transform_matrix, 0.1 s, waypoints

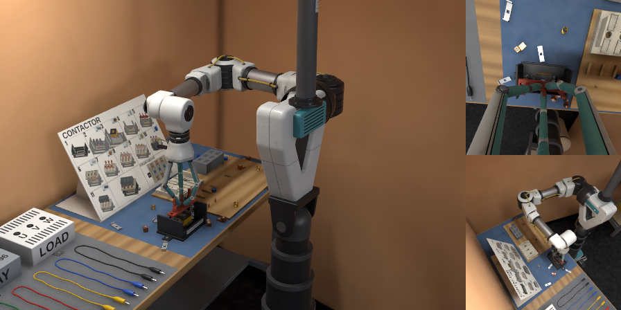R 332 98 909, -1 -2 -100, -31 -95 2, 8, tips 0 -10 198, 9 5 199, -9 6 199. Base. Camera -804 1457 1886, 52 -74 -42, -81 -58 2
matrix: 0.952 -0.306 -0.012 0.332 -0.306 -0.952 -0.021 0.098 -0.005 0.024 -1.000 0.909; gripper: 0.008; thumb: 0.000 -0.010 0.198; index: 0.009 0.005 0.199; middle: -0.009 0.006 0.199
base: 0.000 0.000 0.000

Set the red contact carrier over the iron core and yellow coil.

matrix: 0.950 -0.311 -0.015 0.331 -0.311 -0.950 -0.019 0.098 -0.008 0.023 -1.000 0.906; gripper: 0.000; thumb: 0.000 -0.002 0.196; index: -0.002 -0.002 0.195; middle: 0.004 -0.001 0.194
